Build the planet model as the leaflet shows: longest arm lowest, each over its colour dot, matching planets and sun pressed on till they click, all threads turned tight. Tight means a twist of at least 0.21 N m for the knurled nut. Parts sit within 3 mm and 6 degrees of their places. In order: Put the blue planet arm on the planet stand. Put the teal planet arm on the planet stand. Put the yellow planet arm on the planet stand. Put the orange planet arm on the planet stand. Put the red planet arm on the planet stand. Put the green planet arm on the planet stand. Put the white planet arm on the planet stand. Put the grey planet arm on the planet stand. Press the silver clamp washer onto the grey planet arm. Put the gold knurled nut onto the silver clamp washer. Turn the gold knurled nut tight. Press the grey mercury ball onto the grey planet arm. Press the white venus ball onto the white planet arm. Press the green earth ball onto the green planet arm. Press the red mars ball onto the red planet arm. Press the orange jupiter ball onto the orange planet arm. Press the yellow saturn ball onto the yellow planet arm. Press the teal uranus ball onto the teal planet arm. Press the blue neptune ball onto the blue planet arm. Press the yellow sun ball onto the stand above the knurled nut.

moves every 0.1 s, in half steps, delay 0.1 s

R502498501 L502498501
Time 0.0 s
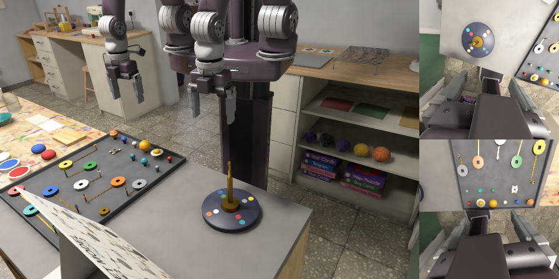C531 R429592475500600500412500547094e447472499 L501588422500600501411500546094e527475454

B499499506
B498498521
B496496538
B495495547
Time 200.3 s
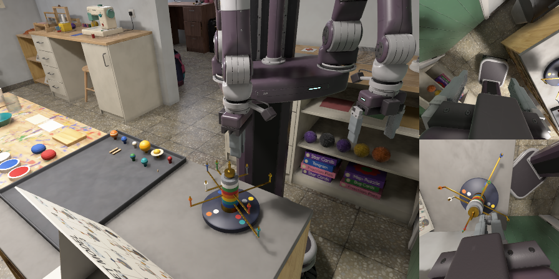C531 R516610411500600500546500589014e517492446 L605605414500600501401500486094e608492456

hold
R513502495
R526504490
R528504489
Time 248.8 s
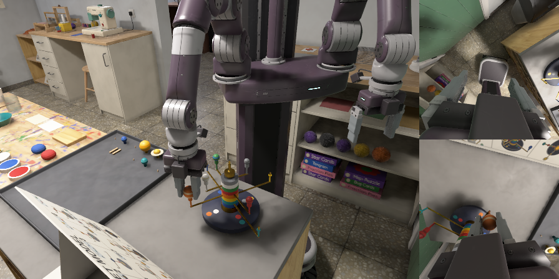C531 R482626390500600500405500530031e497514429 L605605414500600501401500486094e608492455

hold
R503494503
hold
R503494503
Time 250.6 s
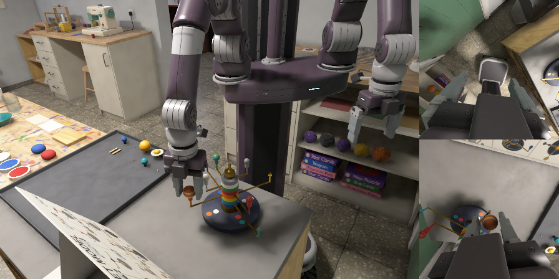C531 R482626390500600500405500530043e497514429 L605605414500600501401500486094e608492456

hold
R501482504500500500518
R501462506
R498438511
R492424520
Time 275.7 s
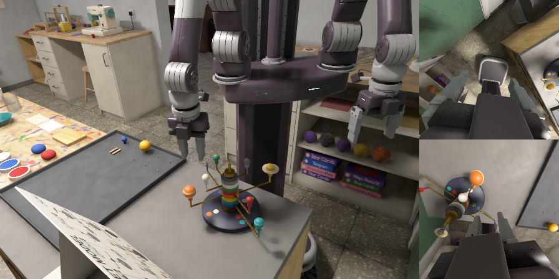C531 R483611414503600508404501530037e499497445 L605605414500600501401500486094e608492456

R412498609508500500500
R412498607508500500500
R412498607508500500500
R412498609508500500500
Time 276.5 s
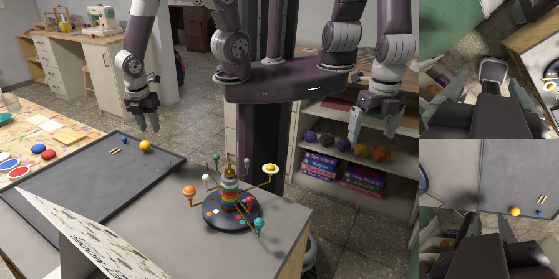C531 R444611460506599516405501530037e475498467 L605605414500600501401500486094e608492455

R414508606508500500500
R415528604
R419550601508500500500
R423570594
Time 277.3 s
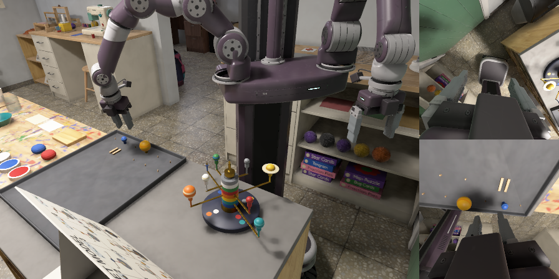C531 R411632498509597523405501530037e448525485 L605605414500600501401500486094e608492456

R470544540
R484520520
hold
hold
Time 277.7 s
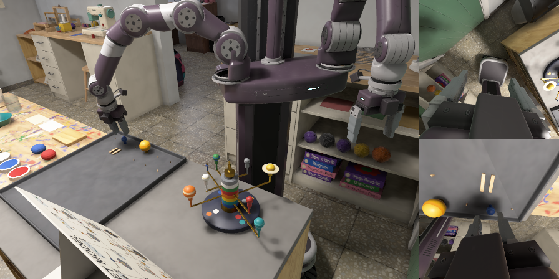C531 R405640505509597524405501530037e445532488 L605604414500600501401500486094e609492456

hold
hold
hold
hold
R502500500
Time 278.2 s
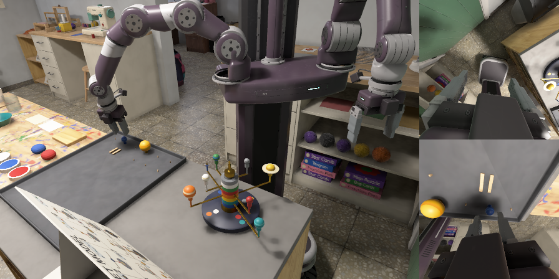C531 R405640505508597524405500530037e445532488 L605605414500600501401500486094e608492456

hold
hold
hold
R501512504
R500528508
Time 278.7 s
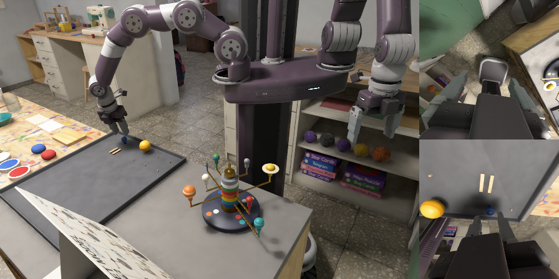C531 R405640505508597524405500530037e445533488 L605605414500600501401500486094e608492455

R502540510
R502540508
R501532504
R500520502
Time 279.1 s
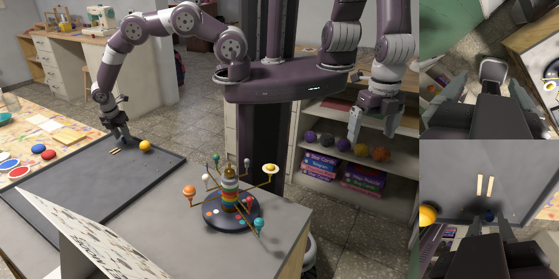C531 R405648507509597524405501530037e443540489 L605604414500600501401500486094e608492456

R502508500500500502500
hold
hold
hold
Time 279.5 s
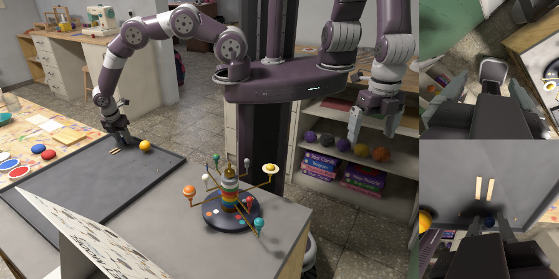C531 R405650507508597524405500530037e443541489 L605605414500600501401500486094e608492456

R502498501500500500462
hold
hold
hold
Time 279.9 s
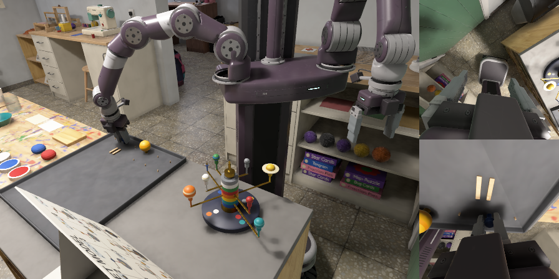C531 R405650507508597524405500530021e443541489 L605605414500600501401500486094e608492455

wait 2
R502484500
R502468500
R505440497
R514420491
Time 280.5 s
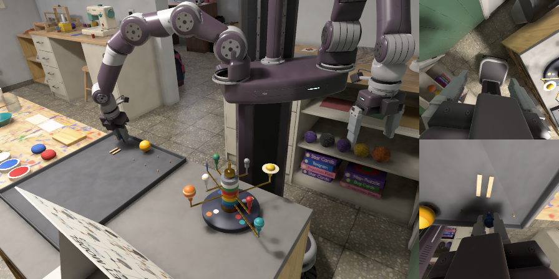C531 R405644506507597525405500530021e445535489 L605605414500600501401500486094e608492455

R535418473500502500500
R558430456500504498500
R582456436501506498500
R597478424501506498500
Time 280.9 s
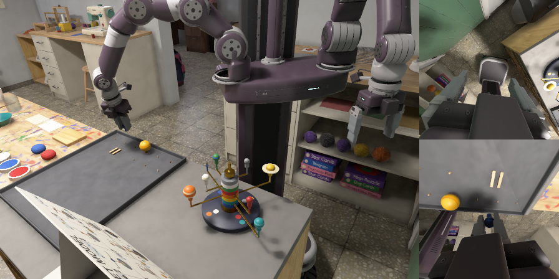C531 R416630498507597525405499532021e452519483 L605605414500600501401500486094e608492455

R604492418500506498500
R606498416498506499500
R608498417498506499500
R608498417497506497500
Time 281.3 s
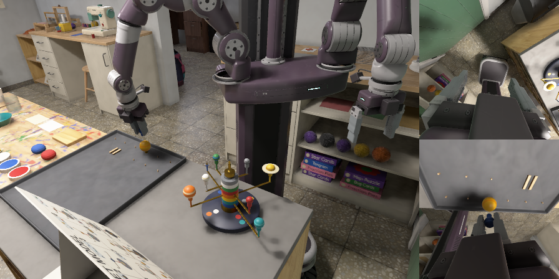C531 R437630481508597525407498536021e462512472 L605605414500600501401500486094e608492456

R608498417499508496500
R608500417500508498500
R608500417498506499500
R608500417497506497500
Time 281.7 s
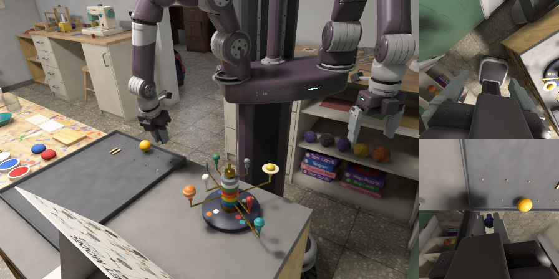C531 R459630463509596525408498540021e473509459 L605605414500600501401500486094e608492456

R608500417497506497500
R607500420498508499500
R599500424498508499500
R591500432497506497500
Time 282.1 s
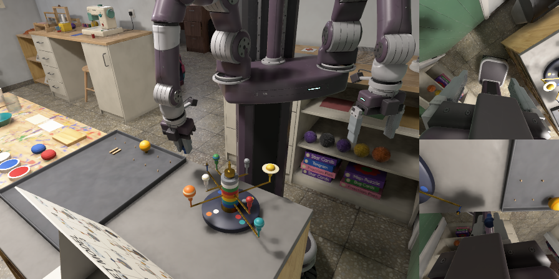C531 R480630447509596525410498544021e486508446 L605605414500600501401500486094e608492456

R567500452
R542498470497502497500
R520498487
R507498496
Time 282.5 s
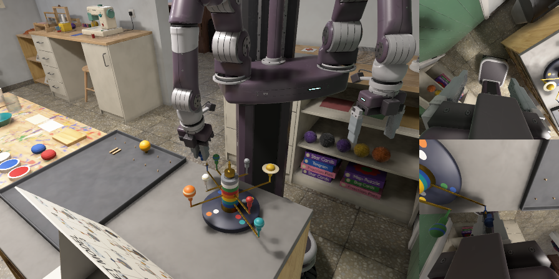C531 R490630439511597523411499545021e493508441 L605605414500600501401500486094e608492456

hold
hold
R507502504
R512504509
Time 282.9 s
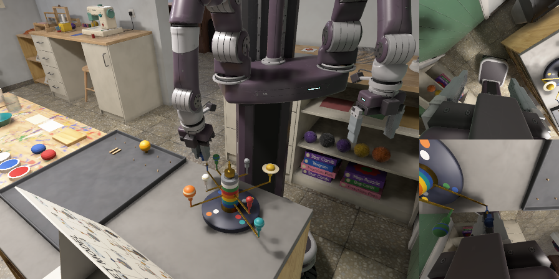C531 R491630439512597523411500546021e493508441 L605605414500600501401500486094e608492456

R514504509
R512504507
R507510504
R503516503
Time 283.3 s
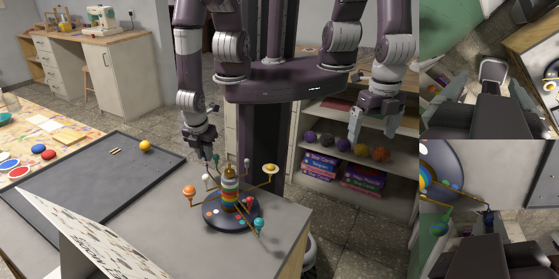C531 R493632440512597523411500546021e494509440 L605605414500600501401500486094e608492456

R500516502
R500512502
hold
R500500502
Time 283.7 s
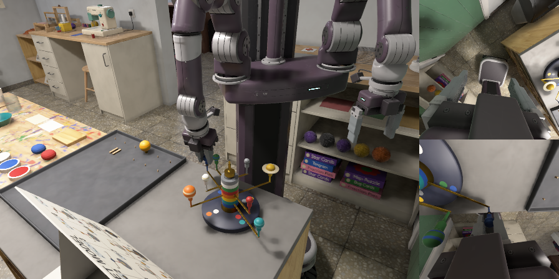C531 R493635440512597523411500546021e493512439 L605605414500600501401500486094e608492456

hold
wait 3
R501498504
hold
hold
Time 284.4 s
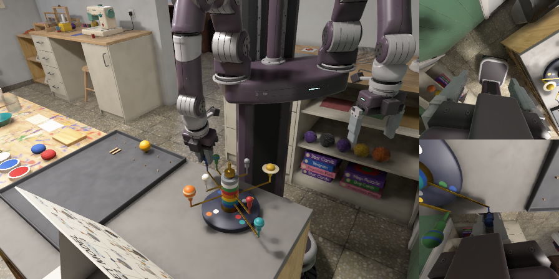C531 R493635440512597523411500546021e493512439 L605605414500600501401500486094e608492456

hold
R501504504
R501510504
R501512504
R501510504
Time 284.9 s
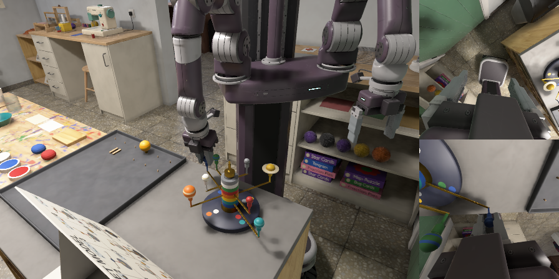C531 R493636440512597523411500546021e492513438 L605605414500600501401500486094e608492456

R501510504
R500512502
R501510504
R501508504
R501502504
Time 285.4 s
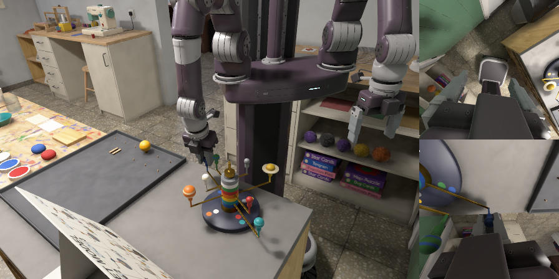C531 R493636440512597523411500546021e492513438 L606605414500600501401500486094e608492455

R501496504
R501494504
hold
R501494504
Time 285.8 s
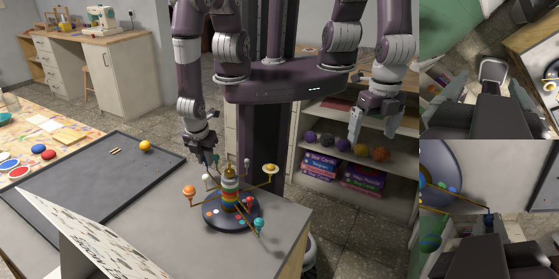C531 R493636440512597523411500546021e492513438 L605605413500600501401500486094e608492456

hold
hold
R500498502500500500500
hold
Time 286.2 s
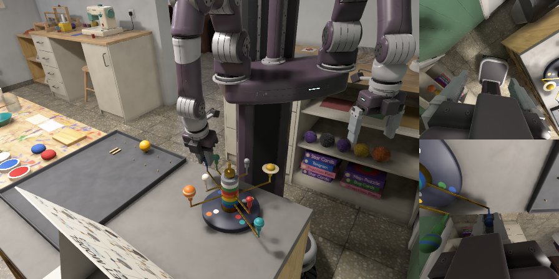C531 R493636440512597523411501546021e492513438 L605605414500600501401500486094e608492456

hold
hold
R500498502500500500500
hold
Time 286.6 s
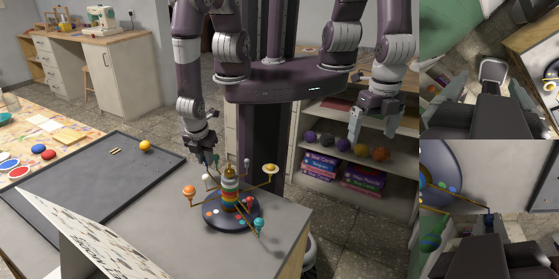C531 R493636440513597522411501546021e492513438 L605605414500600501401500486094e608492456

hold
hold
R500498502500500500512
hold
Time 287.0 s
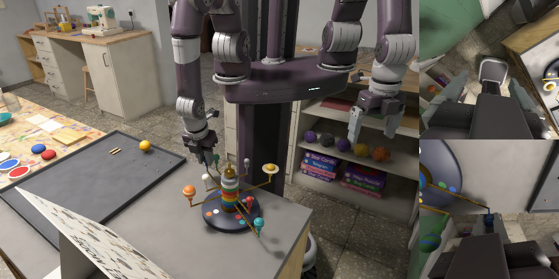C531 R493636440513597522411501546021e492513438 L605605414500600501401500486094e608492456

hold
hold
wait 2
R500482502500500502524
R499466504
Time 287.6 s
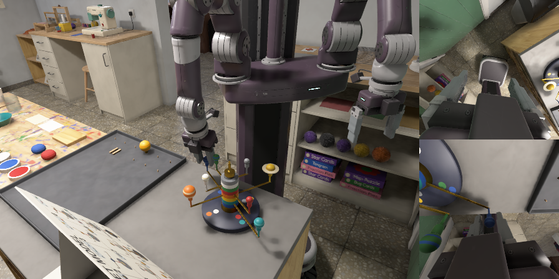C531 R493636440513597523411501546033e492512439 L605605413500600501401500486094e608492456

R486462509499500502500
R467470516497500503500
R435484529495502503500
R407494542493500504500
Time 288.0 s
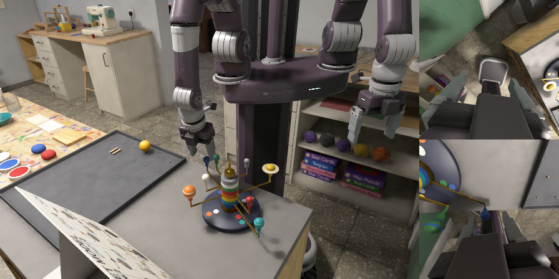C531 R488629442511597521411500546057e489506445 L606605414500600501401500486094e608492456

R389500554489500507500
R384500566490500509500
R382500577490500509500
R384498584490500509500
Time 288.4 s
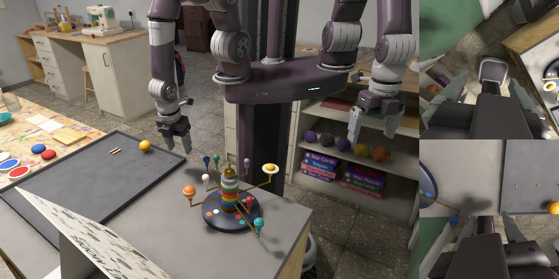C531 R465629454508599513411501546057e475506459 L605605414500600501401500486094e608492455

R388498594490500509500
R393500599490500511500
R404514600492500510500
R416528598492500508500
